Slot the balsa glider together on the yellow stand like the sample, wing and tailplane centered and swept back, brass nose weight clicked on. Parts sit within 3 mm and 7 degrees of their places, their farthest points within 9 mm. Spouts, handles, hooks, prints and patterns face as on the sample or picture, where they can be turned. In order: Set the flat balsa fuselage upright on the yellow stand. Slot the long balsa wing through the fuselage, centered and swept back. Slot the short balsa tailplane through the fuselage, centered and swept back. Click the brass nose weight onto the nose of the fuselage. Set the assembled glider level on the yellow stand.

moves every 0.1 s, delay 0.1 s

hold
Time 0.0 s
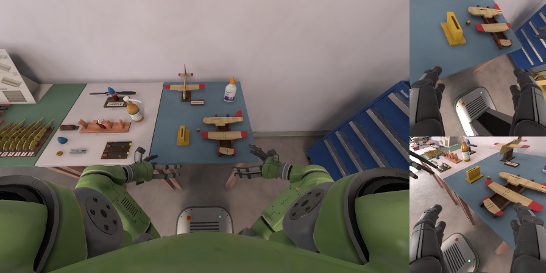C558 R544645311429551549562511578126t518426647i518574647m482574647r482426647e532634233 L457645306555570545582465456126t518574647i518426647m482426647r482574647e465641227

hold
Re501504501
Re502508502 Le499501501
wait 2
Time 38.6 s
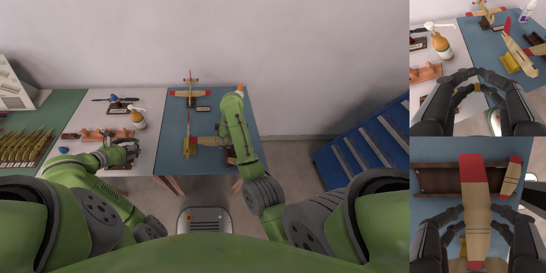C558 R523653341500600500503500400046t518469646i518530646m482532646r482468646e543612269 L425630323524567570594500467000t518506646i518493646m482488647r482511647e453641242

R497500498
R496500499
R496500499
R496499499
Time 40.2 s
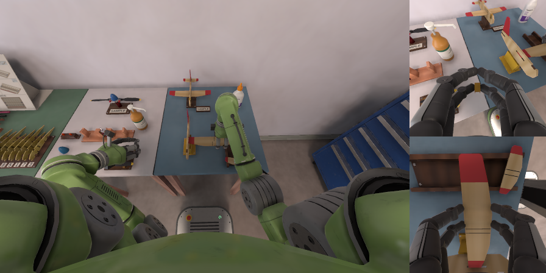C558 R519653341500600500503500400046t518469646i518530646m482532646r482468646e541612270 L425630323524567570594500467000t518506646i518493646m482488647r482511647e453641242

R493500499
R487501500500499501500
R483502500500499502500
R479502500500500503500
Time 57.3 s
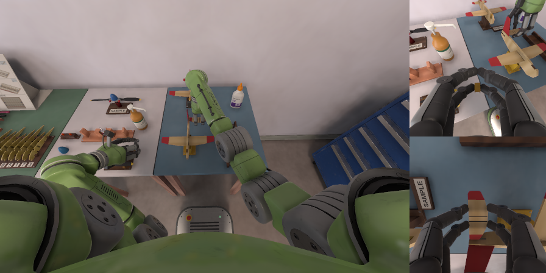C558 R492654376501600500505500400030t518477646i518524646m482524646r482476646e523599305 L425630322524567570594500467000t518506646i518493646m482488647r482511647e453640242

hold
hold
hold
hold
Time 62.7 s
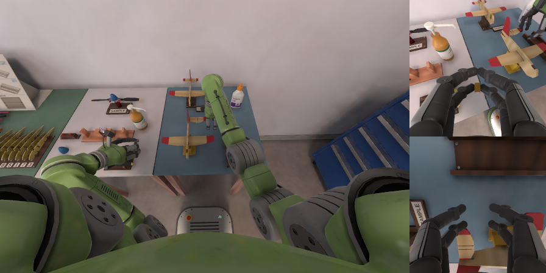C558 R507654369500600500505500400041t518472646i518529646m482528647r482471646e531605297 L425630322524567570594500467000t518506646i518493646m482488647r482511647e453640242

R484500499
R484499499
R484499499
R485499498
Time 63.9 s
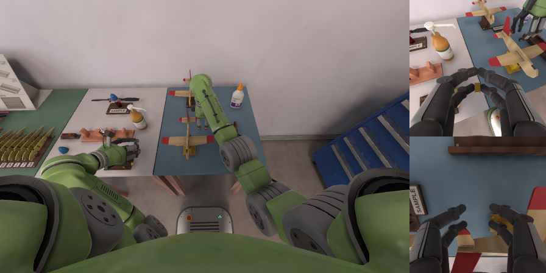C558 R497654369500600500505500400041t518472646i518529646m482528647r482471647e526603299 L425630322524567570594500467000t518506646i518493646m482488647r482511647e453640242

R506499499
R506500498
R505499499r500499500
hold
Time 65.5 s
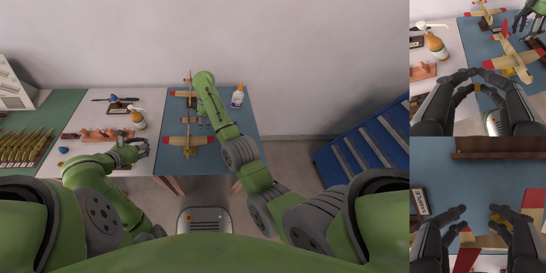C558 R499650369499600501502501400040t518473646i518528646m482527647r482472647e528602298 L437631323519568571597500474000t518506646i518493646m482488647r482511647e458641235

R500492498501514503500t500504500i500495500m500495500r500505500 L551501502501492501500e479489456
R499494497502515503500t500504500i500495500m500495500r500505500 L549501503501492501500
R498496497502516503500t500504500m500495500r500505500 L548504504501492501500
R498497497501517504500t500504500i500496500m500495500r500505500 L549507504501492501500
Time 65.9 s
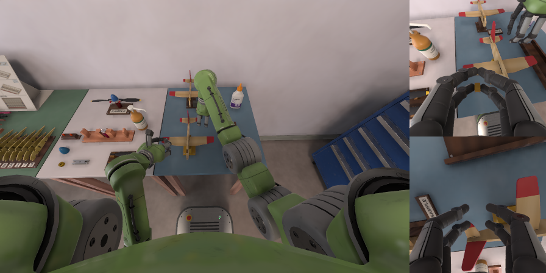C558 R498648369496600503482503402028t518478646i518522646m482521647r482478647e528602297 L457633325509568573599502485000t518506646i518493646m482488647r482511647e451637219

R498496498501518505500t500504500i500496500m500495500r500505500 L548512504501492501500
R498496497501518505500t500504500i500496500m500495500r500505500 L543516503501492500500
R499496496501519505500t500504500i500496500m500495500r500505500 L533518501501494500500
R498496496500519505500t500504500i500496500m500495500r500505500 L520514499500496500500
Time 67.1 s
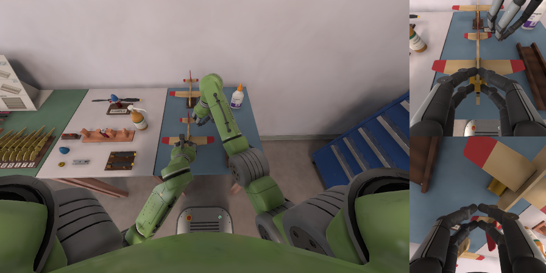C558 R494644365481597514416491447000t518493646i518508647m482507647r482493648e533603288 L479642327498567574600503500000t518506646i518493646m482488647r482511647e437639230

R497497496498519507500t500505498i500492497m500490496r500510496
R497497496498519507500t500504499i500494498m500492497r500508497
R497498496498518507500t500505498i500493497m500490496r500510496
R497497496497518507500t500503499i500495498m500493497r500508497
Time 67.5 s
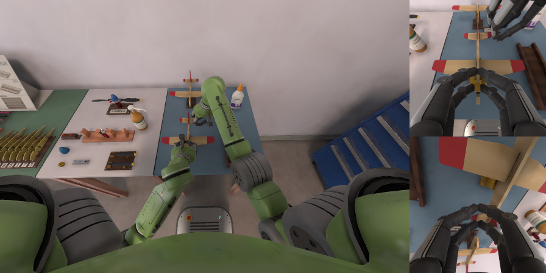C558 R492643364475595518406481471000t518494647i518506647m482506647r482494647e534604284 L479642327498567574600503500000t518506646i518493646m482488647r482511647e437639230

R497497495497518507500r500507497
R497498495497518507500i500496498m500494497
R496498495497518508500e503505493
R496497496497518508500r500506497e502510495
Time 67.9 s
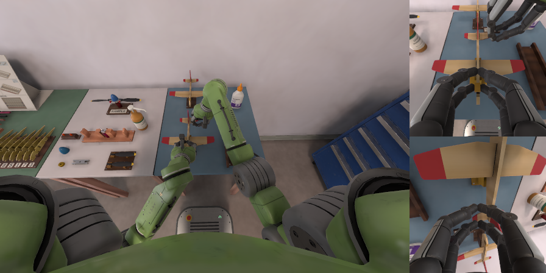C558 R491642363471593521404470498000t518494647i518507647m482506647r482494647e536604281 L479642327498567574600503500000t518506646i518493646m482488647r482511647e437639230

R497498496496518508500m500494497e502509495
R497498496496517508500
R497497496496517508500
R497498496496517508500
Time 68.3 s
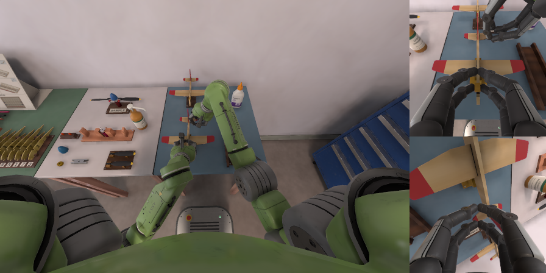C558 R489640362466591524411460524000t518494647i518507646m482506647r482494647e537605278 L479640327498567574600503500000t518506646i518493646m482488647r482511647e438640231

R496498496496517509500t500502498m500495497r500505497
R496498495495517509500
R496499495495517509500
R496498496495517509500m500495498
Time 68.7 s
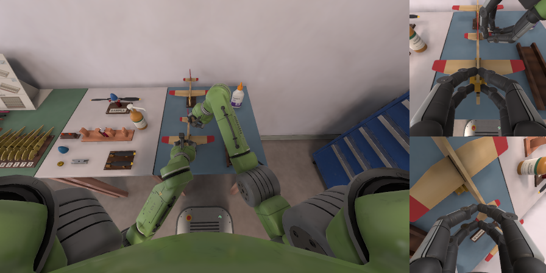C558 R487639361461588527426452548000t518493646i518506646m482506646r482494646e538606275 L479640327498567574600503500000t518506646i518493646m482488647r482511647e438639231

R496499496495517510500
R496498496494516510500
R497498496494516510500
R497499496494516510500
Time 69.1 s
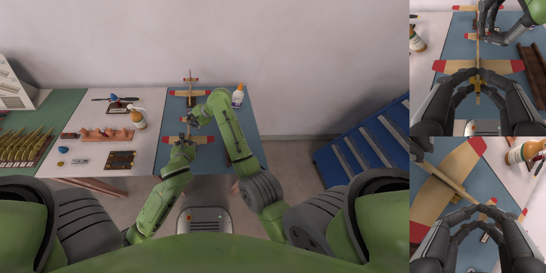C558 R485638359456584530447448567000t518493646i518506646m482506646r482494646e539607271 L479640327498567574600503500000t518506646i518493646m482488647r482511647e438639231

R496500496494516510500m500496498r500504498
R496498496494516510500
R496498496493516510500
R496500496493515510500
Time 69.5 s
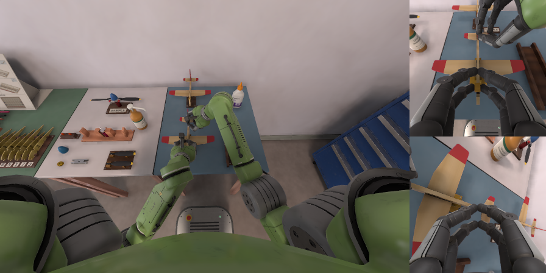C558 R483638358452581534473449582000t518493646i518506646m482506646r482494646e540607268 L479640327498567574600503500000t518506646i518493646m482488647r482511647e438640231

R496500496493515510500
R496499496493515511500
R495499496493515511500
R495500497492514511500i500497498
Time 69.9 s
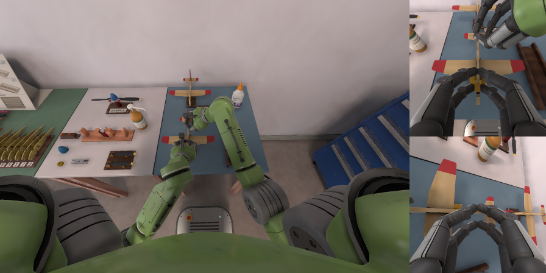C558 R481638357447577537499456590000t518493646i518506646m482506646r482494646e542608265 L479640327498567574600503500000t518506646i518493646m482488647r482511647e438639231

R496501497492514511500
R496501497492514511500
R496501497492514511500r500504498
R496501497492514512500
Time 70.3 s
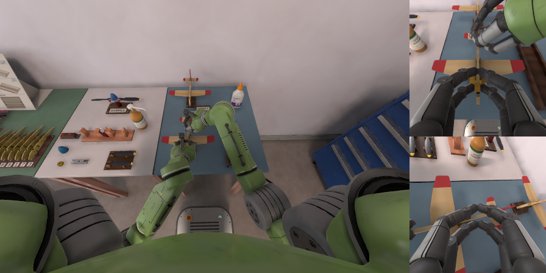C558 R479638356443573539524469592000t518494646i518507646m482506646r482494646e543608262 L479640327498567574600503500000t518506646i518493646m482488647r482511647e438640231

R496502498492514512500
R496503498491513512500
R496503499491512511500
R497503499492511510500
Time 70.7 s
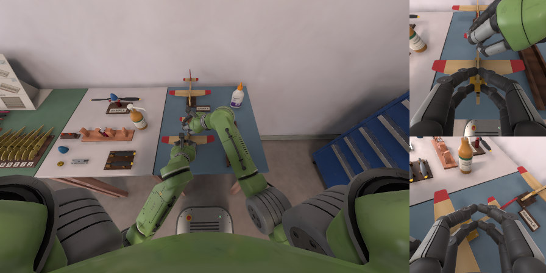C558 R477639356439568542546487588000t518494646i518507646m482506646r482494646e544609259 L479640327498567574600503500000t518506646i518493646m482488647r482511647e438639231

R498502500494510509500m500497498
R499501500496506506500
R500501499498503503500r500503498
R500500499499501501500
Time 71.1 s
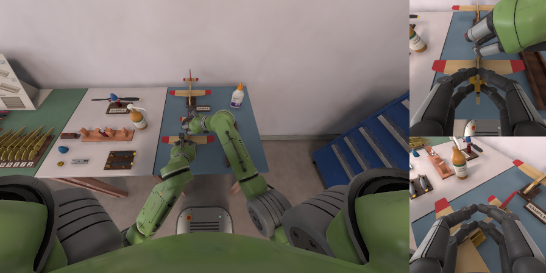C558 R476640356437564543556499583000t518494646i518507646m482507646r482494646e544609258 L479640327498567574600503500000t518506646i518493646m482488647r482511647e438640231

hold
hold
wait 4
R500500499e500504500 L500500499
R500501499e500507500 L500501499499500500500e501502501
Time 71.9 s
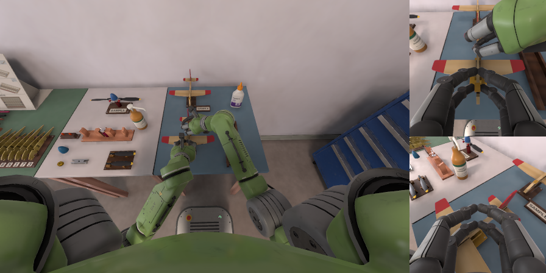C558 R476640356437564543557500582000t518494646i518507646m482506645r482493645e544609258 L479640327498567574600503500000t518506646i518493646m482488647r482511647e438639231

R501504499e500508500 L501503500497501500500e503499501
R501505499e500506500 L501504500497501500500
R501506499e500507500 L501505500498501500500e501499501
R500505499e500506500 L500505499
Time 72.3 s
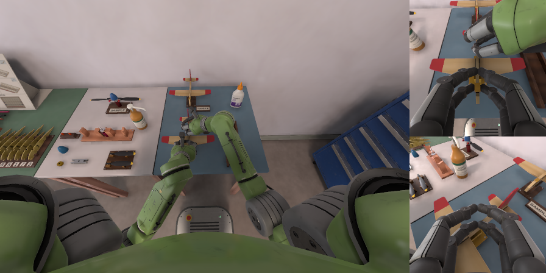C558 R477642356437565543557500582000t518494646i518507646m482506645r482493645e544612258 L479641327499570572600503499000t518506646i518493646m482488647r482511647e439639232

Re500506500 L500505499499500500500e499500498
L500506499
L500505499
L500505499
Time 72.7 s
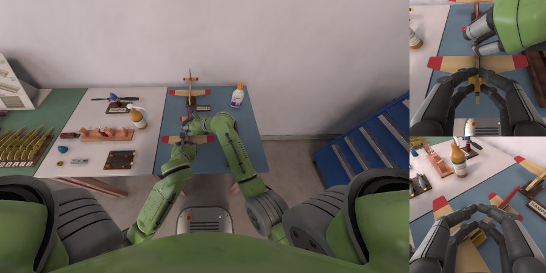C558 R476643356437564543557500582000t518494646i518507646m482506645r482493645e544614258 L479644327499571571600503499000t518506646i518493646m482488647r482511647e439639231

L500505499
L500505499
L501504499
hold
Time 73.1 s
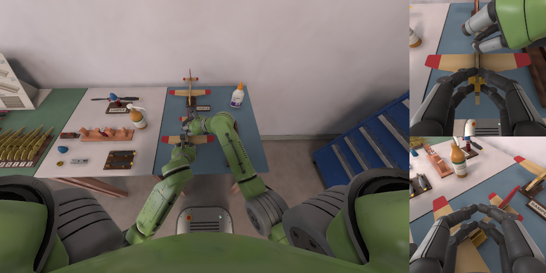C558 R476643356437564543557500582000t518494646i518507646m482506645r482493645e544614258 L479646327499571571600503499000t518506646i518493646m482488647r482511647e438639230

L500501499
Rr500504499 L500500499
hold
hold
hold
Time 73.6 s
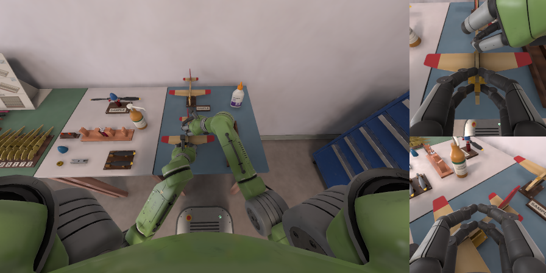C558 R476643356437564543557500582000t518494646i518507646m482507645r482494646e544614258 L479647327499571571600503499000t518506646i518493646m482488647r482511647e438639230

Lt500499500m500507497r500494498
Lt500503500i500499500m500503498r500497499
Lt500507501i500494501m500499499r500502500
Lt500507501i500493501m500498500r500503500
Lm500498500
Lr500502499
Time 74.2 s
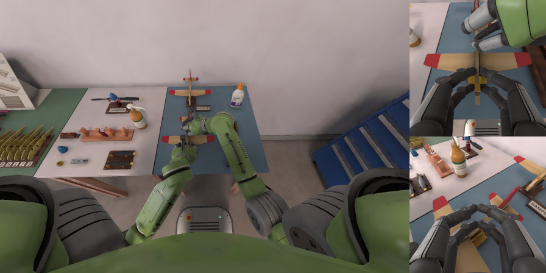C558 R476643356437564543557500582000t518494646i518507646m482507645r482494646e544614258 L479647327499571571600503499007t518512646i518489646m482487647r482513647e438639230

Lt500501500
Li500499500
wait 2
L500498499
L500495500t500497500i500503500m500504500r500498501
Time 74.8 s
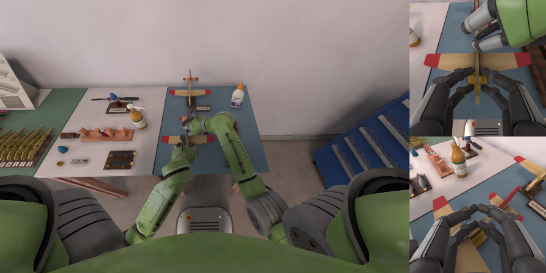C558 R476643356437564543557500582000t518494646i518507646m482507645r482494646e544614258 L479647327499571571600503499013t518514647i518486647m482485647r482515646e438639230

R501500499e500505500 L500492500t500495500i500505500m500506500r500496501e502499502
R501501499e500507500 L500490500t500495500i500505500e504500504
Re500506500 L500492499t500495500i500506500m500506500r500494500e503500503
R500502499e500502500 L500494499t500495500i500506500m500501499r500499499e502501503
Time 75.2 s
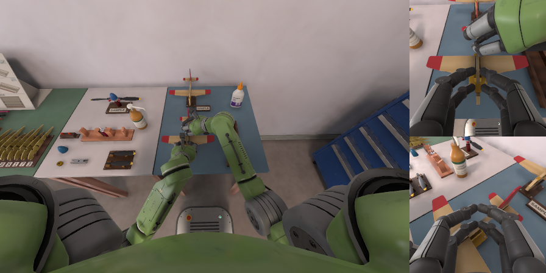C558 R477643356437564544557500582000t518494646i518507646m482506645r482494646e544615258 L479643328499571571600503499003t518509647i518490647m482489648r482513648e439639231

Lt500497500i500503500m500504499r500496499
R500503499 L501500500t500494497i500510495m500514494r500486494
Rr500503498 L501503500t500485491i500523486m500528485r500473486
L500505499t500482489i500526483m500531482r500469483
